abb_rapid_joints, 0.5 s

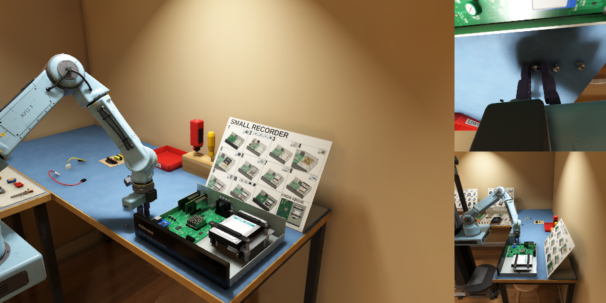R joints -16 53 -34 112 45 38 16, 533 -69 18, 1 0 -100, -99 -13 -1, 16. Torso joints 538. Base. Camera -118 -935 656, 72 58 -37, 63 -78 2
MoveAbsJ [-16.4,52.9,-34.2,111.7,45.5,38.2,16.5], vmax, fine, tool0;
g_MoveTo 15.7;
Set_torso [538.0];
Set_base [0.0,0.0,0.0];

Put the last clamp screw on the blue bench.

MoveAbsJ [-15.3,50.5,-37.2,109.0,38.2,43.1,16.0], vmax, fine, tool0;
